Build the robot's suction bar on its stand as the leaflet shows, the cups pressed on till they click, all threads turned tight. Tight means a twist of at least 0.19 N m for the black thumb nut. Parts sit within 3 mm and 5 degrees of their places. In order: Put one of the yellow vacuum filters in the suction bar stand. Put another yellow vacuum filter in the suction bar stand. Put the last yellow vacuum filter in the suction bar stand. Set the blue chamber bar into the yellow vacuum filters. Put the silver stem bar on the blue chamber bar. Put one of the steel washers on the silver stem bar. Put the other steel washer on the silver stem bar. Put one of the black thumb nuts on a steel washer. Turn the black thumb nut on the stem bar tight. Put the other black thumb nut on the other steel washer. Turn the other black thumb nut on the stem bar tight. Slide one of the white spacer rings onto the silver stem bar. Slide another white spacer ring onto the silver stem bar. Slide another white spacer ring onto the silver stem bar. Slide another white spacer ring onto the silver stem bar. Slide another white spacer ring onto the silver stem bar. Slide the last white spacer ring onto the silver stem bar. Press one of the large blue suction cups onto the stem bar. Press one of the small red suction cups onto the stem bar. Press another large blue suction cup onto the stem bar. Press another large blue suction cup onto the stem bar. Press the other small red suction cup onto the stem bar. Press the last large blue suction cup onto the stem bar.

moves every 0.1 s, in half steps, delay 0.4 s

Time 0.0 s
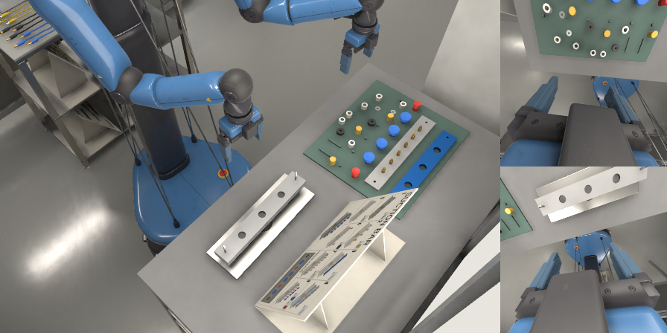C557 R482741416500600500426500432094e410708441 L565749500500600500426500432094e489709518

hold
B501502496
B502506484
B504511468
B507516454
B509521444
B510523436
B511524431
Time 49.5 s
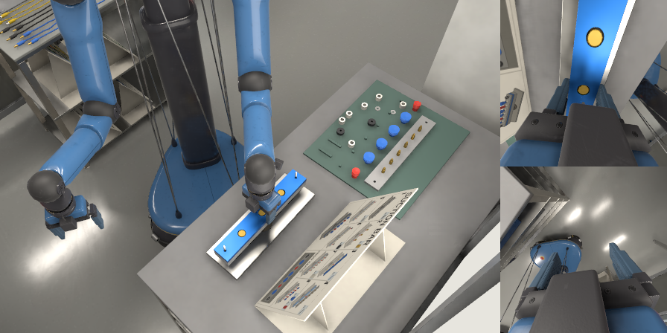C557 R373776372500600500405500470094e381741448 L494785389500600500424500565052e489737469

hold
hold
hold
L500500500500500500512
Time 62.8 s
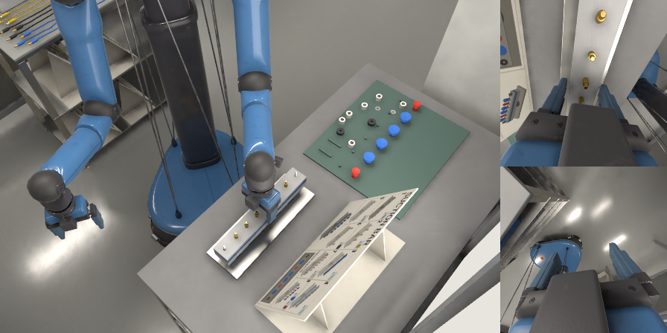C557 R373776372500600500405500470094e381741448 L494781389500600500424500565064e489736468

L503456501
L508458507500500500464
L529470520
L551482531497500499500
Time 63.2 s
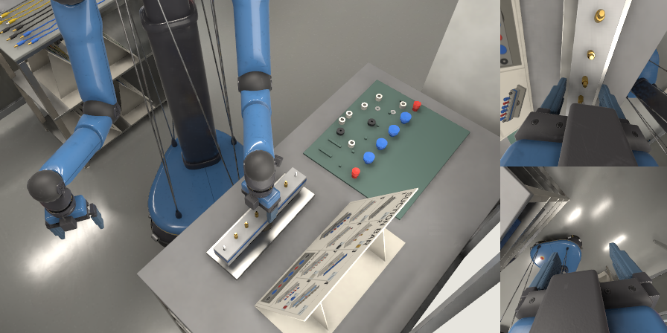C557 R373776372500600500405500470094e381741448 L494779389500600500424500565064e489736467

L565490540495500498500
L566496541495500498500
L547498531
L528500519497500499500
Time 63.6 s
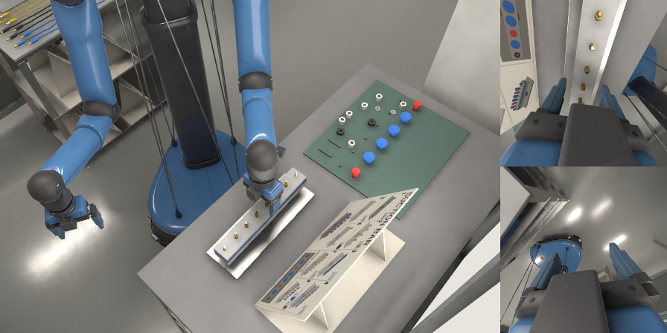C557 R373776372500600500405500470094e381741448 L497771391500600500424501565064e490736468

L527500517
L538500523499500498500
L557498537
L577500554498500496500
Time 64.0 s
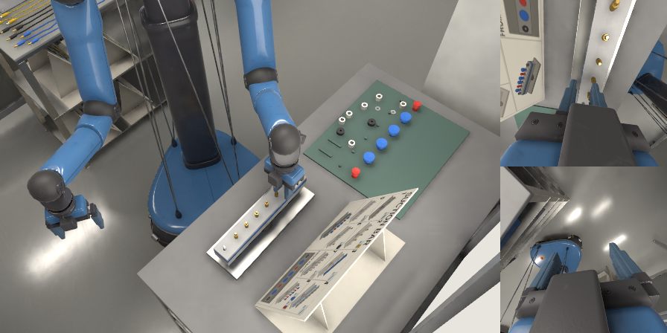C557 R373776373500600500405500470094e381741448 L511770400501600496424503565028e494739476

L586500562
L587500567498500496500
L586500569500500496500
L585500572
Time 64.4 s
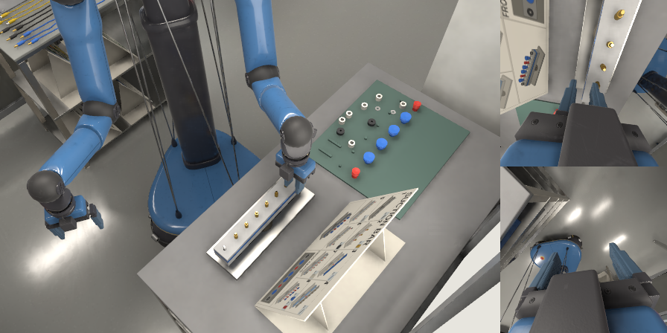C557 R373776372500600500405500470094e381741448 L519770405501600494424505565028e495740479

L583500573503500496500
L581498577
L578500580503500496500
L575500582503500496500
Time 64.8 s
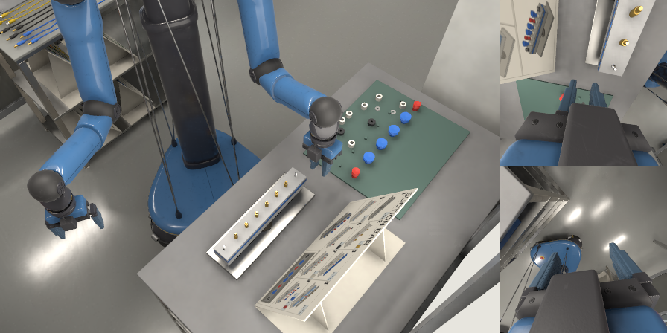C557 R373776372500600500405500470094e381741448 L540770421504600493424507565028e498742488

L570500587503500496500
L567500589503500496500
L562500594
L559498595504500498500
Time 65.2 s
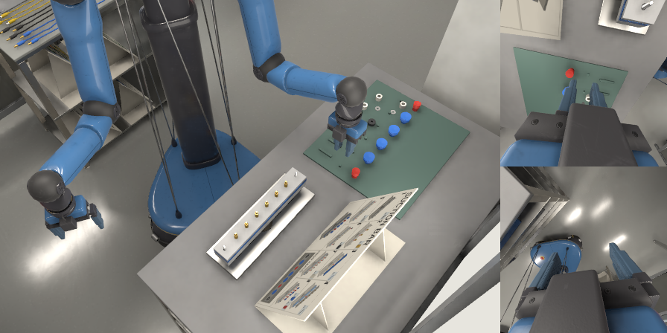C557 R373776372500600500405500470094e381741448 L557770438505600494424508565028e500742492

L554498598505500497500
L552500599
L550502600504498500500
L549506598506498503500
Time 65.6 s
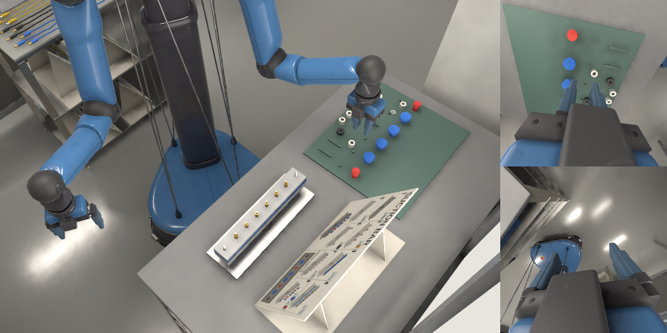C557 R373776372500600500405500470094e381741448 L570770455507600495425509565028e502742495

L544520592505500509500
L539538584505500513500
L529558562
L519570540
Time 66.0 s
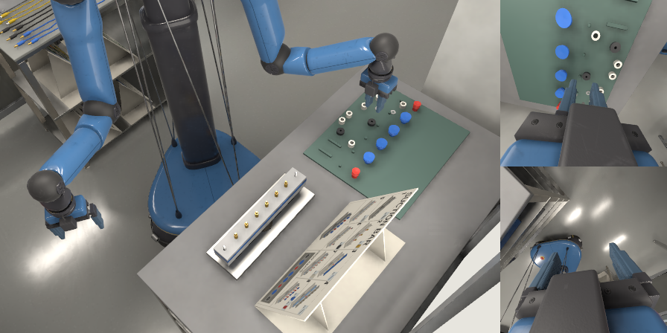C557 R373776372500600500405500470094e381741448 L581770477507600497424508565028e506742499

L511560519
L503540505500500500500
L500520500
hold
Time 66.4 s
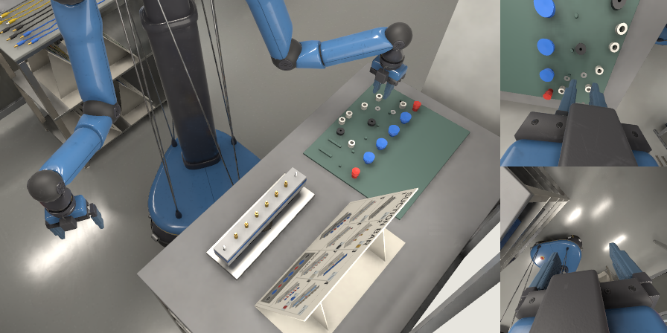C557 R373776373500600500405500470094e381741448 L590781496500600500424500565028e512740502

hold
hold
L502508499
L502518499
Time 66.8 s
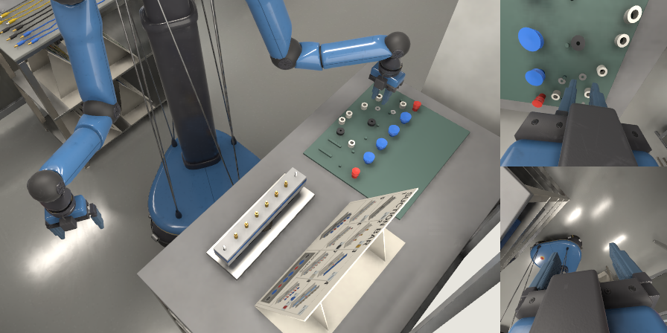C557 R373776372500600500405500470094e381741448 L591788497500600500424500565028e512740502

L502526499
L502532499
L500532500
L500530500
L500526500
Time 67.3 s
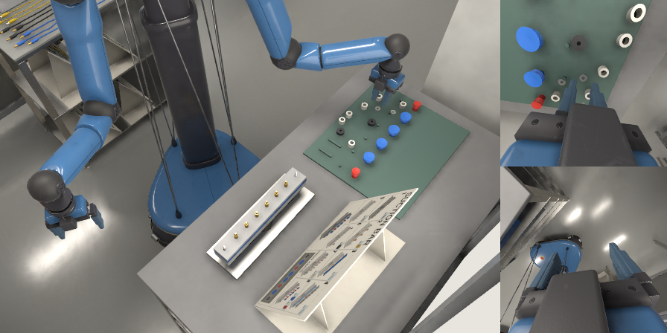C557 R373776372500600500405500470094e381741448 L591790497500600500424500565028e512740502

L500518500
L500508500
hold
L498500501502500499487
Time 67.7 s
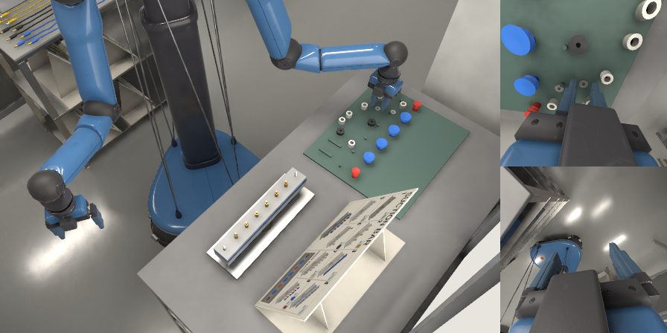C557 R373776372500600500405500470094e381741448 L591797497500600500424500565028e512740502

hold
hold
hold
L500502500
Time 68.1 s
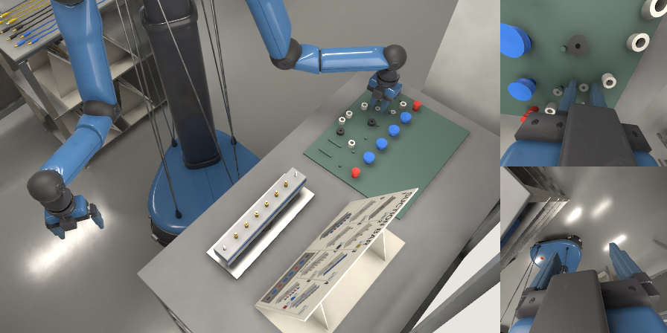C557 R373776372500600500405500470094e381741448 L591800497500600500424500565028e511740502

hold
hold
hold
R500494500 L500496500
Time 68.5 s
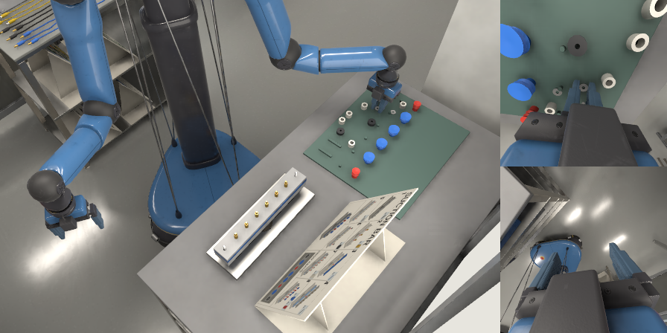C557 R373776372500600500405500470094e381741448 L591800497500600501424500565016e511740502

R500484500e500484500 L500486500e500484500
R500474500e500470500 L500474500e500470500
R500474500e501470502 L500472500e500470500
R501486502e500484500 L500484500e500484500
L500496500
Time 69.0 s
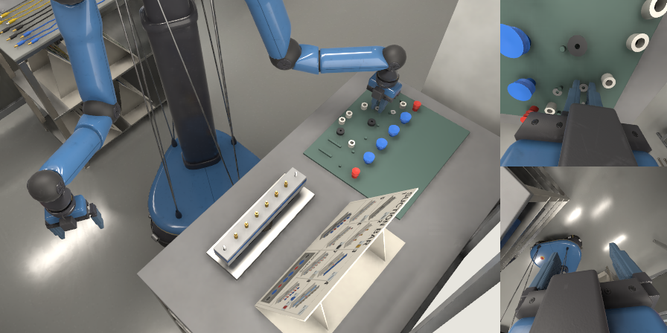C557 R373775372500600500405500470094e381740448 L591799497500600500424500565016e511739502

R500500500
hold
hold
L498484501498502501500
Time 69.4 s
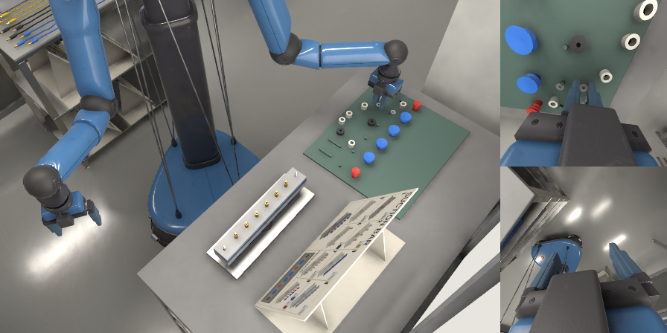C557 R373771372500600500405500470094e381735448 L591795497500600500424500565016e511735502

L498466501
L496440497
L493420492
L486412483
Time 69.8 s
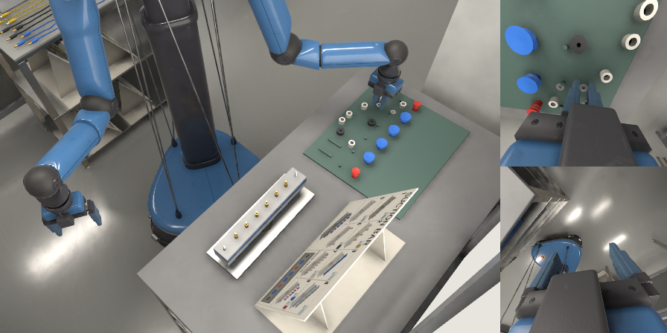C557 R373771372500600500405500470094e381735448 L591794497500600500424500565016e511735502

L476418472
L465444460499500498500
L454472450
L442490436499500498500
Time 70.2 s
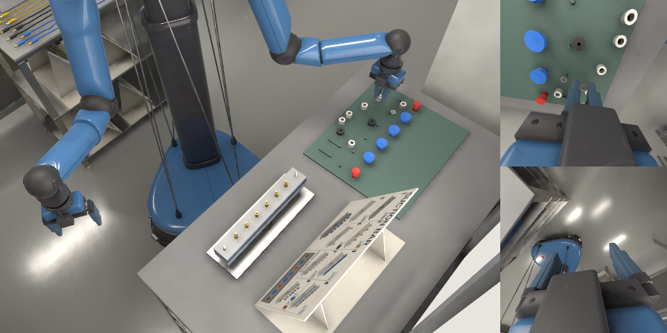C557 R373771373500600500405500470094e381735448 L590782496500600500424500566016e511735502

L434498425498500496500
L429500420
L427500417497500499500
L427500417
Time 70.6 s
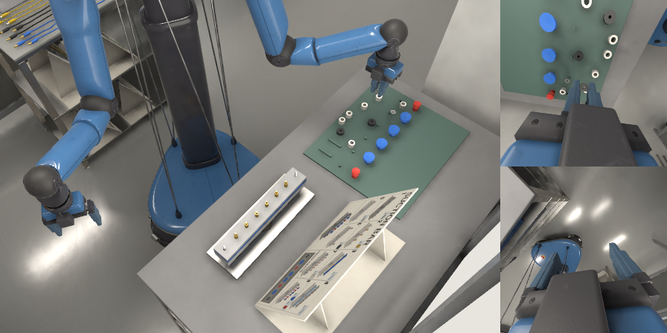C557 R373771372500600500405500470094e381735448 L583770488502600500425502566016e507736500

L427502417
L427502417496500502500
L425500418
L425500418
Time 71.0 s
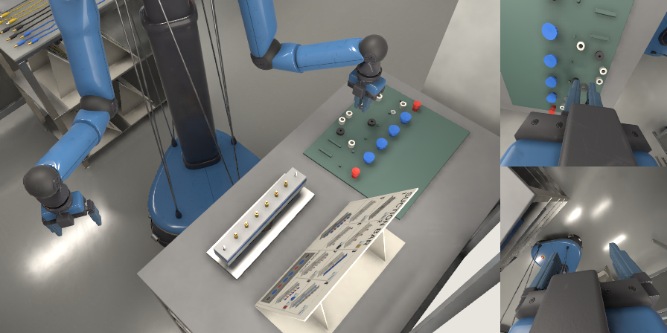C557 R373771372500600500405500470094e381735448 L568769471504600499425504566016e496738500

L427500417496500502500
L427500417
L427500417
L427500417497500504500
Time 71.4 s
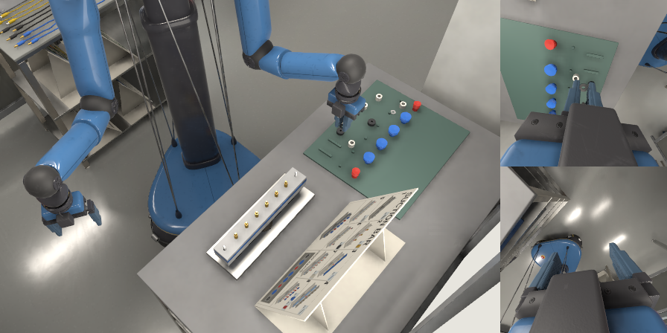C557 R373771372500600500405500470094e382735448 L550770450504600498425504566016e490738501

L427500417
L427500417500500504500
L427500417502500504500
L427500417504500503500
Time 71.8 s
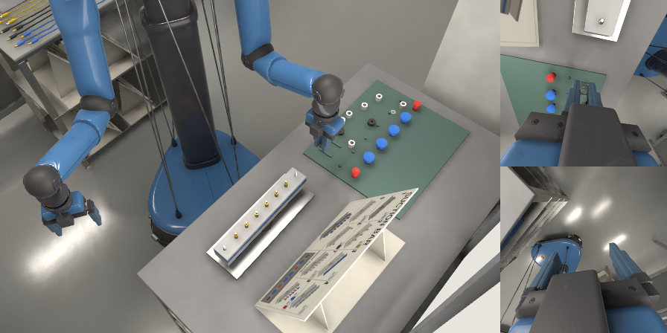C557 R373771372500600500405500470094e382735448 L534770432503600497425505566016e491738497

L425500418504500503500
L425500418
L427500417501498502500
L427498417
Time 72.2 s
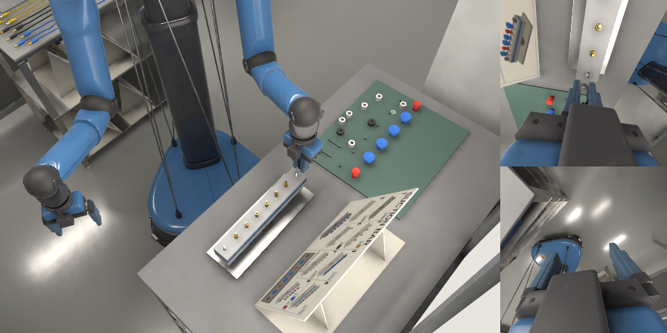C557 R373771372500600500405500470094e382735448 L520770417502600497424503566016e493737489

L427498417
L427500417
L426500415
L426498415
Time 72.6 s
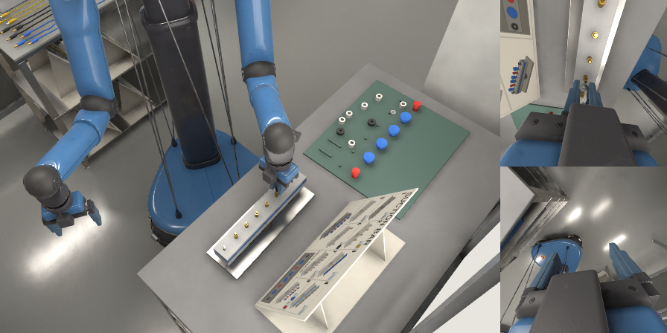C557 R373771372500600500405500470094e382735448 L502770397501600500424500565016e491732471

L430498417
L433502423
L439504431
L459510450
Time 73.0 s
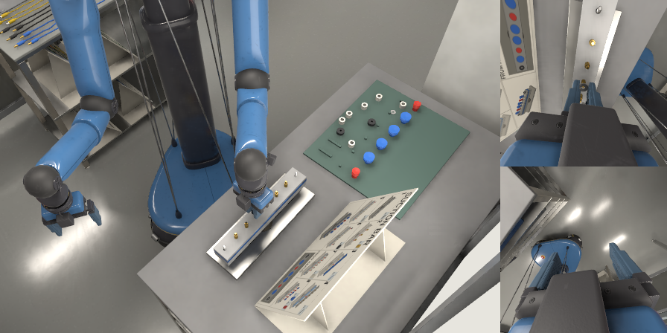C557 R373771372500600500405500470094e381735448 L488770381501600500424500565016e487727459

L477514471
L492510489
hold
hold
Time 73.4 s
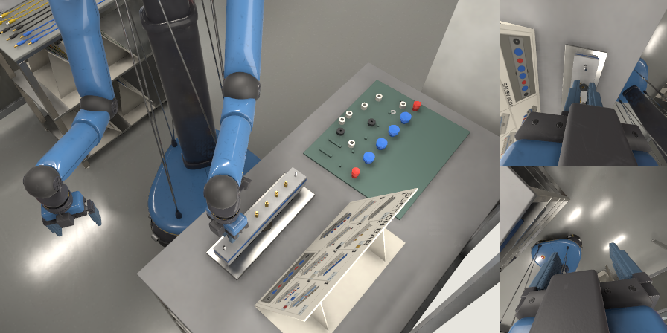C557 R373771372500600500405500470094e381735448 L472771363501600500424500565016e480714442

hold
L500502500
L500504500
L500506500
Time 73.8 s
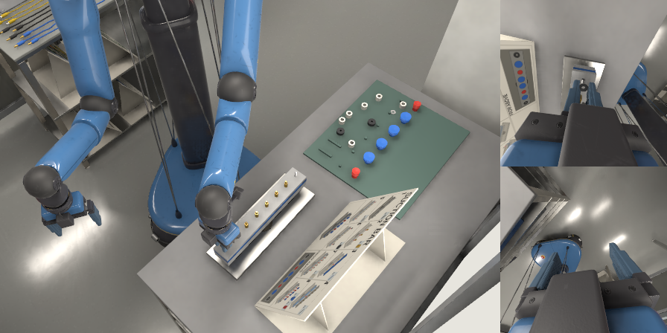C557 R373771372500600500405500470094e381735448 L470773361500600500424500565016e479712440

L502508499
L502508499
L500510500
L498510501
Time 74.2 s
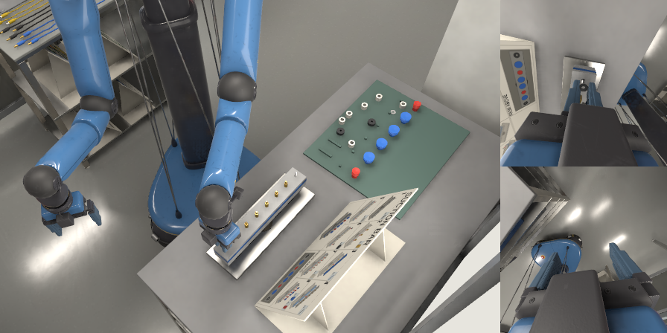C557 R373771372500600500405500470094e381735448 L470773361500600500424500565016e479712440

L500510500
L501510502
L501510502
L500510500
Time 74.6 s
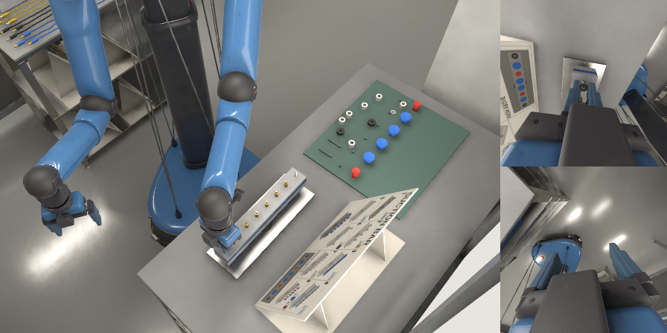C557 R373771372500600500405500470094e381735448 L470775361500600500424500565016e479712440

L500508500
L500508500
L500512500
L500510500
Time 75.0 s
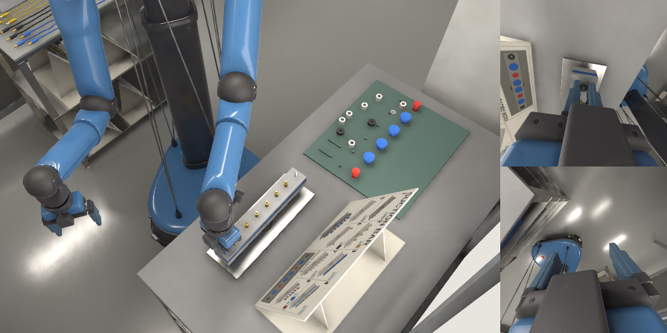C557 R373771372500600500405500470094e381735448 L470778361500600500424500565016e479712440

L500512500
L500516500
L500500500
hold
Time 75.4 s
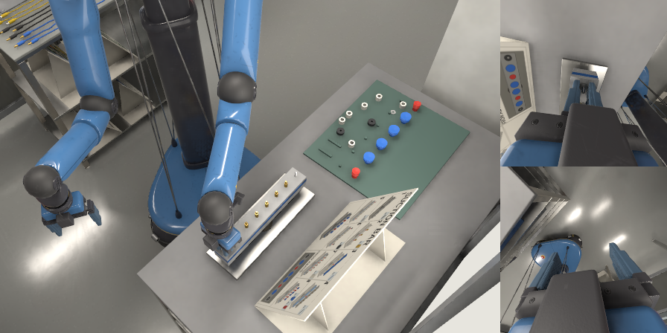C557 R373771372500600500405500470094e381735448 L470780361500600500424500565016e479712440

hold
hold
hold
hold
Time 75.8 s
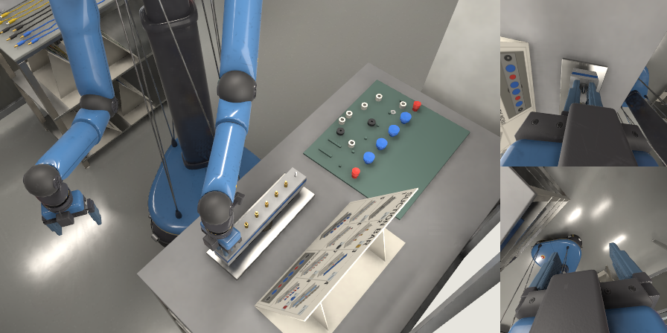C557 R373771373500600500405500470094e381735449 L470779361500600500424500565016e479712440

L500500500500500500514
hold
hold
hold
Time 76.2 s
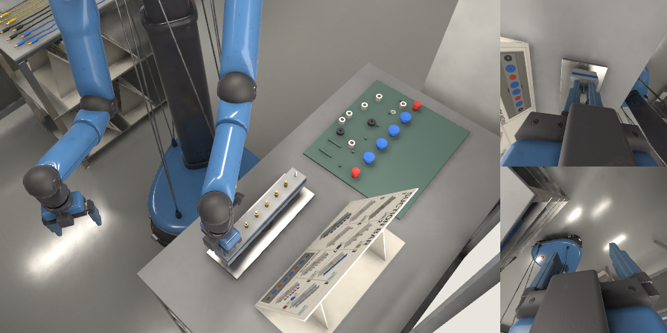C557 R373771373500600500405500470094e381735448 L470780361500600500424500565016e479712440

hold
hold
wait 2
L500492500
L500476500
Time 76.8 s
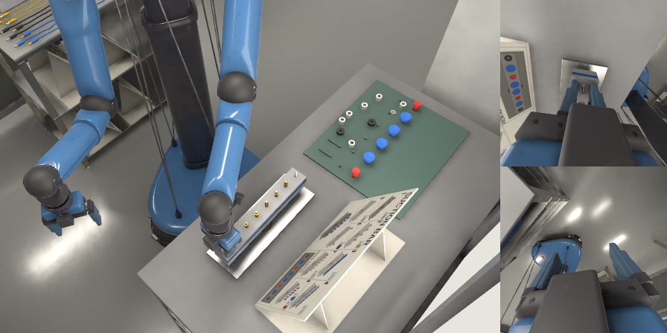C557 R373771372500600500405500470094e381735448 L470780361500600500424500565030e479712440

L505466504
L513464516500502500500
L531472531500502500497
L550484550500502500500
L566494567501504502500
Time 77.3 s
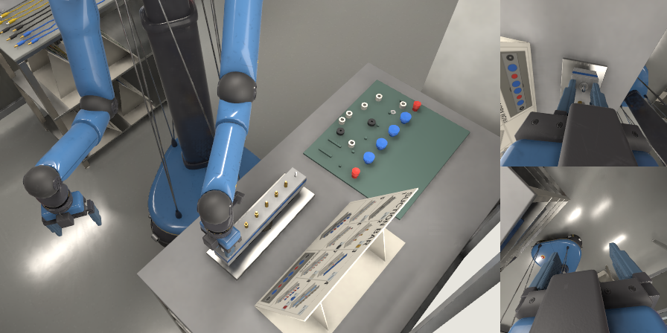C557 R373771372500600500405500470094e381735448 L470777361500600500424500565030e479712440

L575500575501504502500
L576502577502504499500
L576500577502504499500
L576500577502504499500
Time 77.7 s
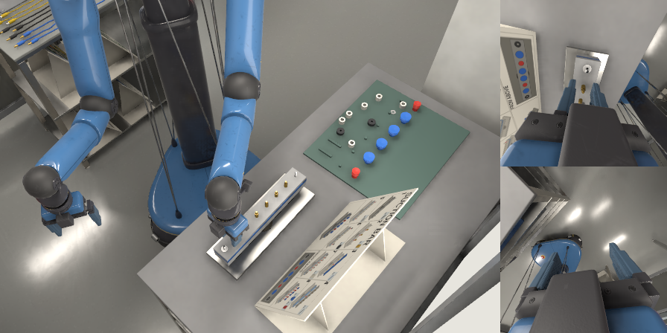C557 R373771372500600500405500470094e381735448 L476771367500600499425501566028e483719447

L576502577502504499500
L579502578502504499500
L579500578500504500500
L576500577500506500500
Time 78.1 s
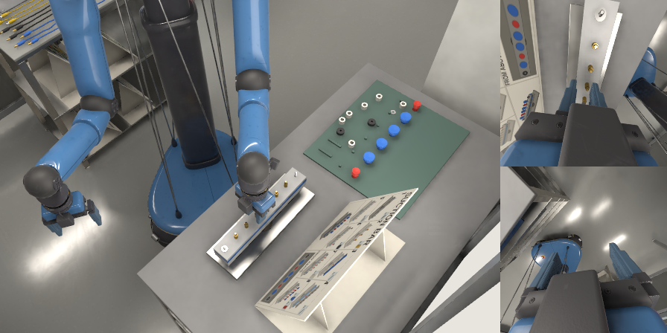C557 R373771372500600500405500470094e381735448 L493771383499600499427500568027e489728462

L576502577
L578502576502504499500
L578500576501504497500
L578500576499504498500
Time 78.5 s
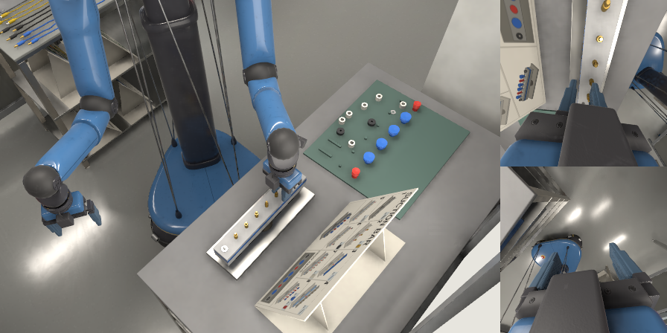C557 R373771372500600500405500470094e381735448 L512771402499600499430500571027e494735479

L576500577499504498500
L576500577501504497500
L578500576501504497500
L578502576501504497500
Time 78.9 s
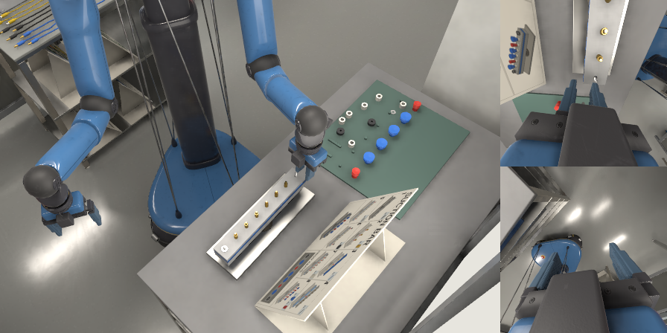C557 R373771372500600500405500470094e381735448 L527771417500600499432500573027e495736487

L578502576501504497500
L578500576502504499500
L578500576502504499500
L578500576502504499500
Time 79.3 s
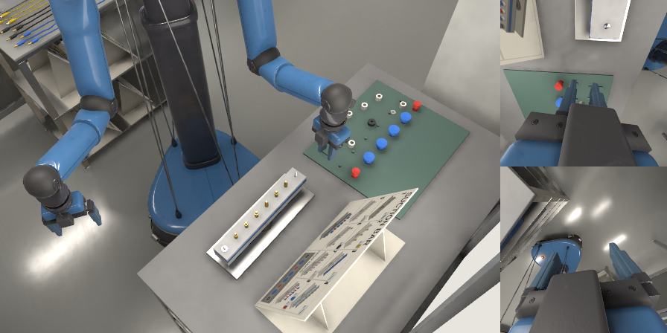C557 R373771373500600500405500470094e381735448 L543771433500600498434502575027e495737494

L579500578503504501500
L579500578503504501500
L578500576503504501500
L578500576502504499500
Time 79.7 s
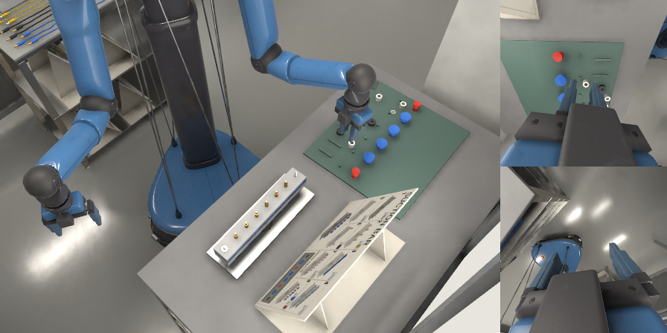C557 R373771372500600500405500470094e381735448 L560771450500600498436502577027e498737496

L579500578502504499500
L578500576502504499500
L577500574502504499500
L568508566501504497500
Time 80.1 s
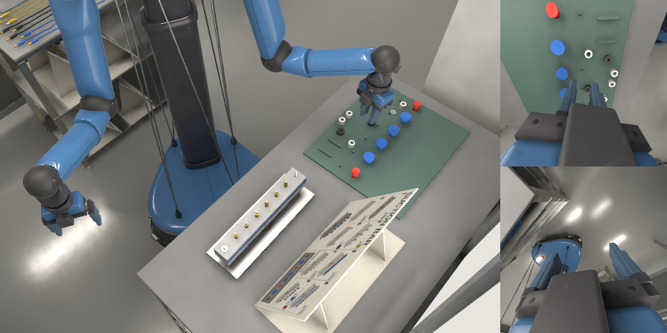C557 R373771372500600500405500470094e381735448 L579771469499600499439500579027e509735496

L557522553501504497500
L540544540
L525566525500502500500
L514568513
